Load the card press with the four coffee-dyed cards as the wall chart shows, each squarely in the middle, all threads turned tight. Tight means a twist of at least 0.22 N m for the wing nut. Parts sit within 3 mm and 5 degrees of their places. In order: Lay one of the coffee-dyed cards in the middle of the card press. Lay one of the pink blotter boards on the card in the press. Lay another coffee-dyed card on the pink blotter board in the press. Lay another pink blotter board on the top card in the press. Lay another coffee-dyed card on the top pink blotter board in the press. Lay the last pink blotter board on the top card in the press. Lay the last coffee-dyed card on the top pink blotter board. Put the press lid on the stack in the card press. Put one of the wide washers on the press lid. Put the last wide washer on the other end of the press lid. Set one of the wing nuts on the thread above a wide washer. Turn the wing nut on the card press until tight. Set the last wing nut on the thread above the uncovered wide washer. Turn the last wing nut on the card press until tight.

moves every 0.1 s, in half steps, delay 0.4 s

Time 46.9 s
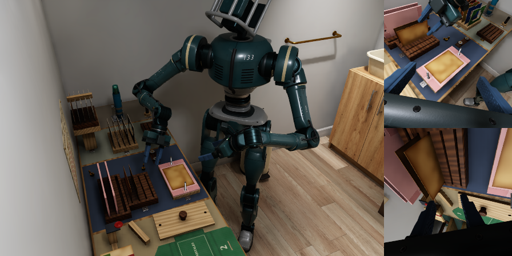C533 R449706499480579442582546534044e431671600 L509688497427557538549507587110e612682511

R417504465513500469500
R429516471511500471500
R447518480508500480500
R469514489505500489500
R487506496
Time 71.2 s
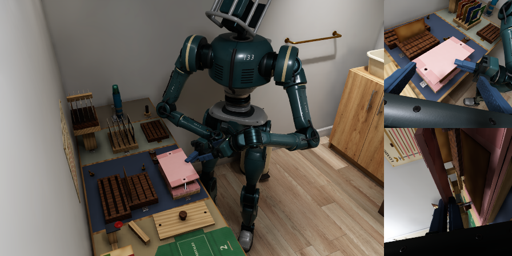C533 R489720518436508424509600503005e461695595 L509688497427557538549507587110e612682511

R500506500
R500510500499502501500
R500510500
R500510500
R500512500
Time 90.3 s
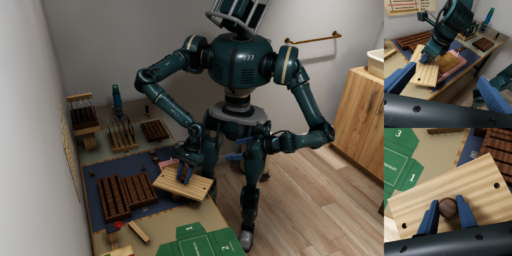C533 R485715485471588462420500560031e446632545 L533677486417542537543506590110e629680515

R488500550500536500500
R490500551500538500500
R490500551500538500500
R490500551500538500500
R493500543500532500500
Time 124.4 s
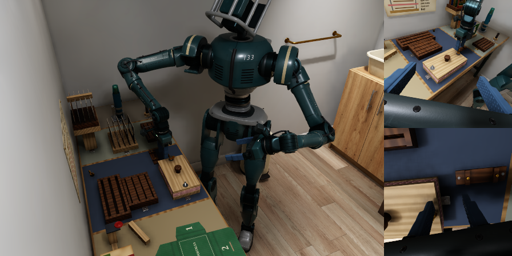C533 R461726542500600499450501587050e418639596 L533677486417542537543506590110e629679515

R531500479500510500500
R520500467499510499500
R515500464499508499500
R508498474
R501498490500502500500
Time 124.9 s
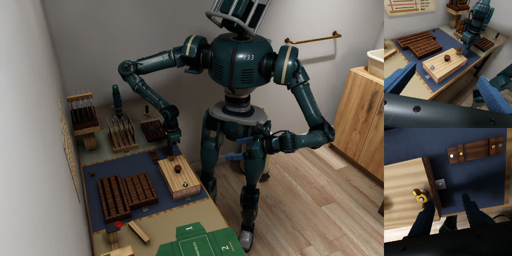C533 R471727546499600500460500591049e419642593 L533677486417542537543506590110e629680515

R499500499
hold
R496500499
R481500491500504500500
R464502482500508500500
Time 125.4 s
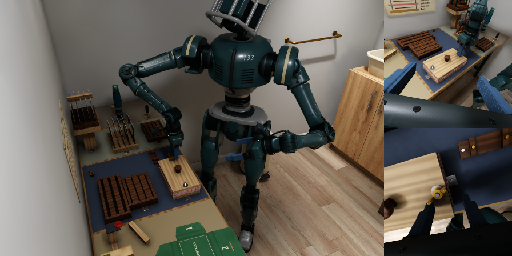C533 R474726541500600500464500593050e421643586 L533677486417542537543506590110e629680515

R454502484500512500500
R452500493500512500500
R463500509500512500500
R479500527500510500500
R492500537500510500500
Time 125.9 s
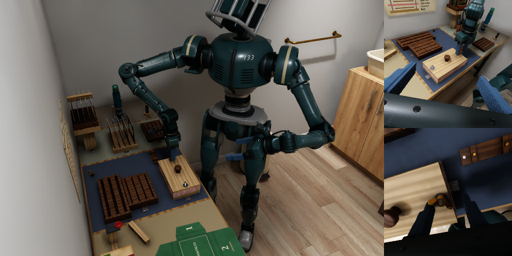C533 R469727538500600500468500595050e420643587 L533677486417542537543506590110e629680515

R502502538501510501500
R522502532501512501500
R542502523500510500500
R551500513500510500500
R552500503500510500500
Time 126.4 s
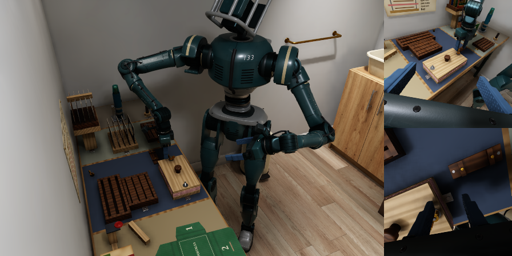C533 R463727543500600499478501598050e418641595 L533678486417542537543506590110e629680515

R541500483500508500500
R522500468500508500500e510506460
R509500462499510499500e508498466
R500500462499510499500e506502476
R478500471499510499500e500496497
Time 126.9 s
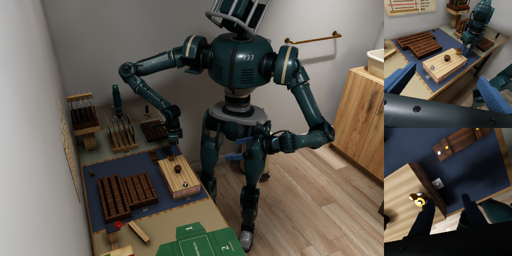C533 R473727547499600500488500599050e419644593 L533677486417542537543506590110e629680515

R460500484500510500500e493490516
R450500497500512500500
R452500507500512500500
R468502522500510500500
R488502533499510501500
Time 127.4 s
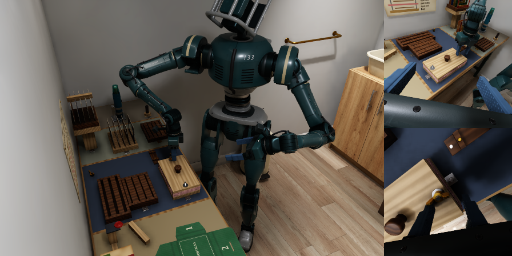C533 R473727539500600500497500600050e421645586 L533677486417542537543506590110e629680515

R504502540500510500500
R514500535500510500500
R530500523501510501500
R546502510501510501500
R552502494500510500500
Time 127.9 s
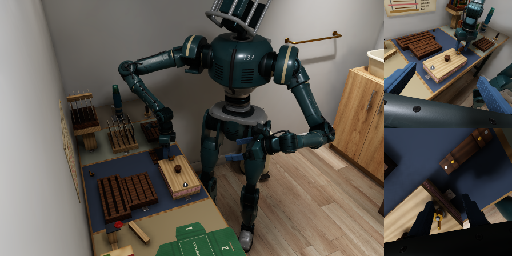C533 R465727543500600499508501600050e419642594 L533678486417542537543506590110e629679515

R552500486500510497500
R535500472500510497500
R512500464500510500500
R496500460500510500500
R488500464500510500500
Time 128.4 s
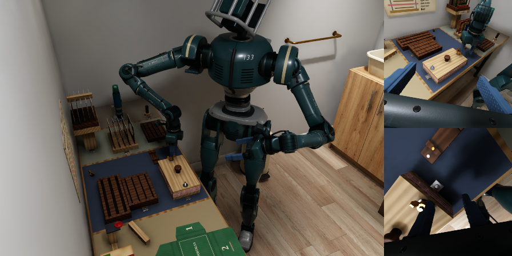C533 R474727546499600500518501598050e420645593 L533678486417542537543506590110e629679515

R471500478499510501500
R458500498499510501500
R452500512500510500500e485482536
R457500519500510500500e485478536
R474500522e491488530
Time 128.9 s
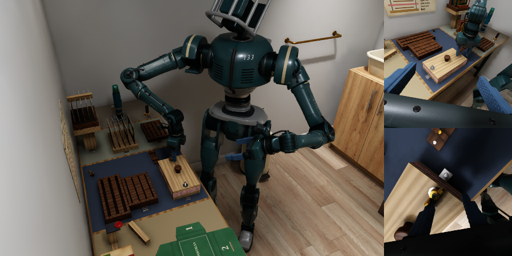C533 R476727538500600500527500596050e422648585 L533677486417542537543506590110e629679515

R495500514e496498516
R514502486500502500500e505506480
R526502458
R518498464
R507498487
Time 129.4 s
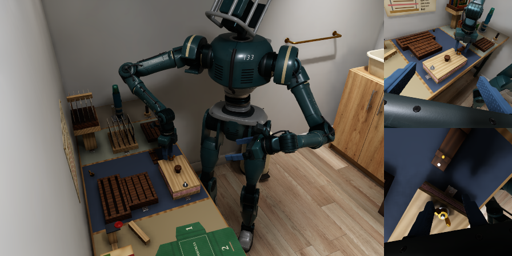C533 R466727541500600500534500594050e420644593 L533677486417542537543506590110e629679515

hold
hold
R500502500500500500460
R500502500500500500460
R500500500500500500460
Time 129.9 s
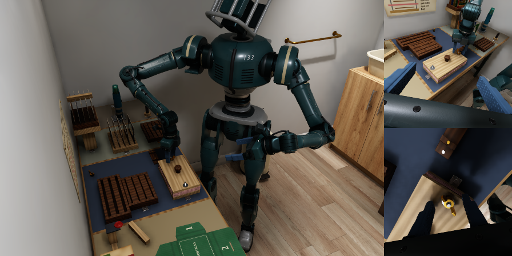C533 R470727535500600500535500594050e421646587 L533677486417542537543506590110e629680515

R500500500500498500462
hold
R500500500500500500500
hold
hold
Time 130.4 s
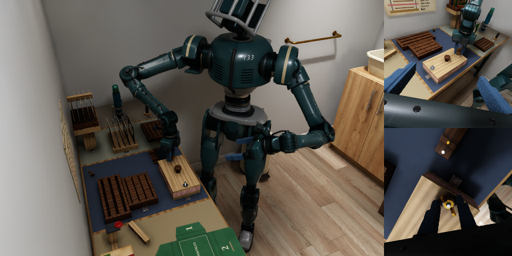C533 R470728535500600500535500594025e421646587 L533677486417542537543506590110e629680515

R499500499500508500500
R499500499500544500500
R499500499499584501500
R499500499499604501500
R499500499497602500500
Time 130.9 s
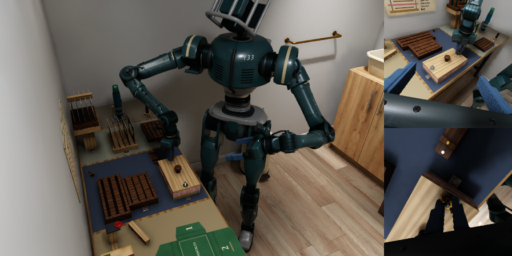C533 R470728536500600500535500594015e421646587 L533677486417542537543506590110e629680515

R499500499497584500500e500504506
R499500499499566501500
R499500499500554500500
R499500499500552500500
R499500499499554501500
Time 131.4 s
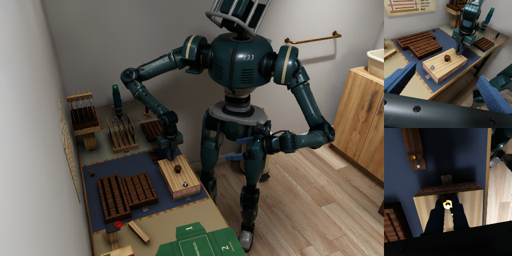C533 R470728536500600500591500541015e422649589 L533677486417542537543506590110e629680515

R499500499499554501500
R499500499499552501500
R499500499499554501500
R499500499499554501500
R499500499500552500500
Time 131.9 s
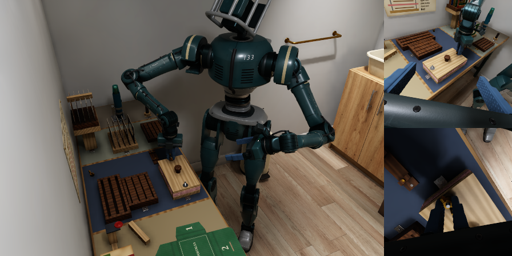C533 R470728536500600500600500490015e422651589 L533677486417542537543506590110e629679515

R497500500500552500500
R497500500499552501500
R497500500499540501500e500500500
R499500501500528500500
R500500500500500500500
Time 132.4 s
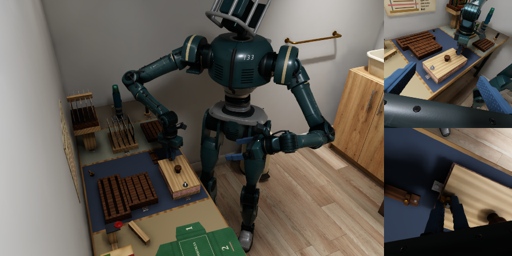C533 R470728536500600501583500445015e423653591 L533677486417542537543506590110e629679515

R500500500500490500500
hold
hold
hold
R500500500500500500523
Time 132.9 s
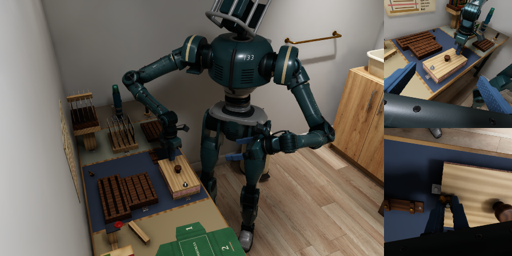C533 R470728535500600500570500429015e423654591 L533677486417542537543506590110e629680515

hold
hold
hold
hold
R500490500
R500478500
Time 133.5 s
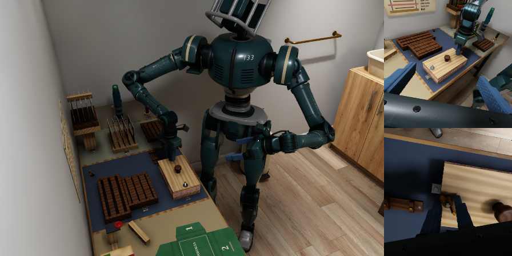C533 R470728535500600500571500429028e423654591 L533677486417542537543506590110e629680515

R493468499501494499500
R480460498503486500500
R467464497506478497500
R457476495507470496500
R449484493507466496500
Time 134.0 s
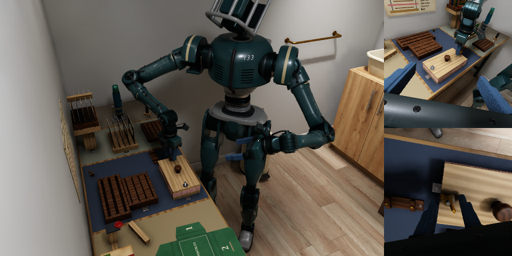C533 R470725536500600500571500429038e422653592 L533677486417542537543506590110e629680515

R446486493507466496500
R446490493508464497500
R446496493510464498500
R445500494510464498500
R443500493508464500500
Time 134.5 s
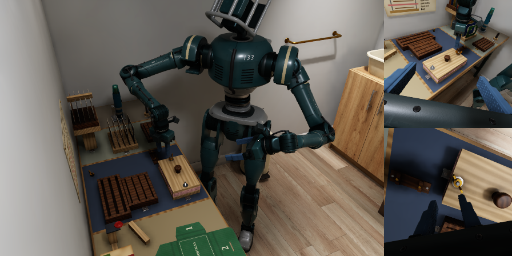C533 R461717534502600505585500447038e420647594 L533677486417542537543506590110e629680515

R443500493508464500500
R446500493508464500500
R446500493508464500500
R445500494508464500500
R445500494511464500500
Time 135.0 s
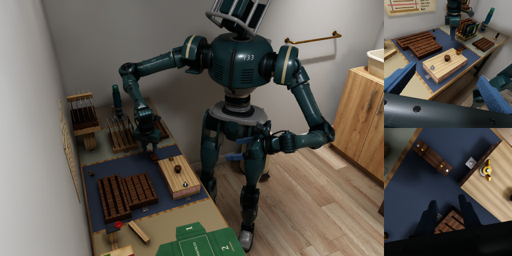C533 R445716532501599514598502478038e419644594 L533677486417542537543506590110e629680515

R443500493510464501500
R445500491508464500500
R445500494507464501500
R445500494507464504500e501490484
R443500493507464507500
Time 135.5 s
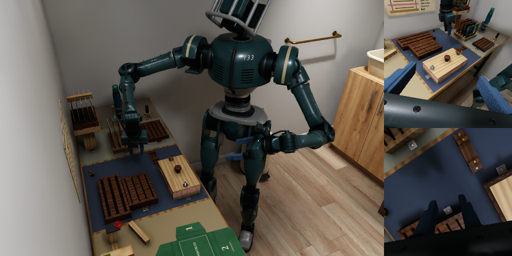C533 R430716530496597522599501513038e420644590 L533677486417542537543506590110e629680515

R445498491507464507500
R446500493506464506500
R446500493506464506500
R443498493507464507500
R443498493507464507500
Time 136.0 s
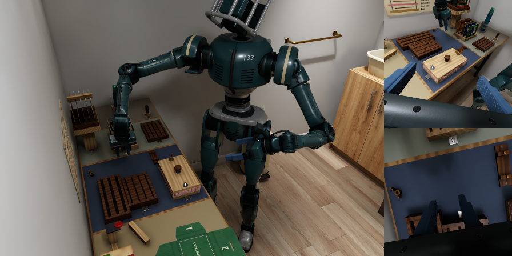C533 R415716528485595526589501545038e420642586 L533678486417542537543506590110e629680515

R446500493506466506500
R445500494506464506500
R445502494507464507500
R448510494507464507500
R455520493504464507500
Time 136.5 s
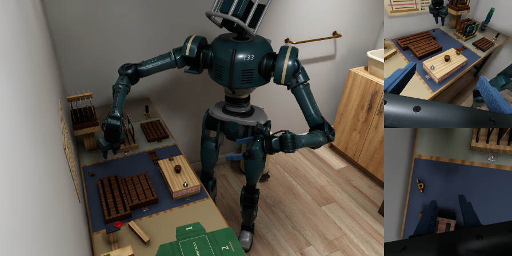C533 R400716526471593525569502573038e421641584 L533677486417542537543506590110e629680515

R459530494503464508500
R462536497503464508500
R465540497503466508500
R466540495503466508500e504510501
R470534496502470507500e503506503
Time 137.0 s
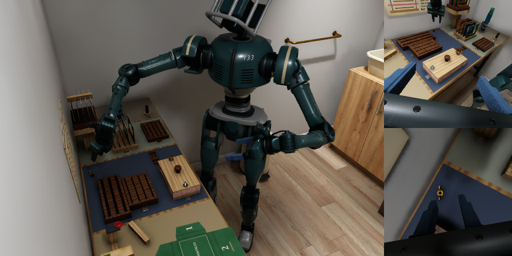C533 R385719524459589518540500591038e421642583 L533677486417542537543506590110e629680515

R477524498500478506500
R489514497500488503500
hold
hold
hold
